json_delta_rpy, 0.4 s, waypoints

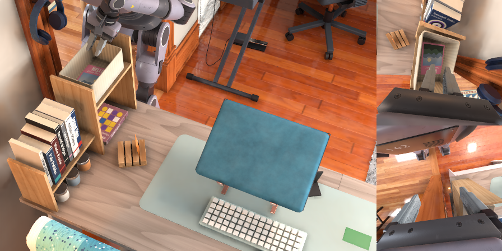R 275 46 476, 0 0 -100, 0 100 0, 94. L 546 250 410, 23 -33 -92, 1 -94 34, 22. Camera 1550 1022 1510, -59 -25 -77, -42 91 2

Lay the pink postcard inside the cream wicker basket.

{"right": {"position": {"x": 0.2, "y": 0.0, "z": 0.0}}, "left": {"position": {"x": -2.0, "y": 4.3, "z": 32.0}, "rotation": {"roll": 0.1, "pitch": 0.0, "yaw": 0.0}}}
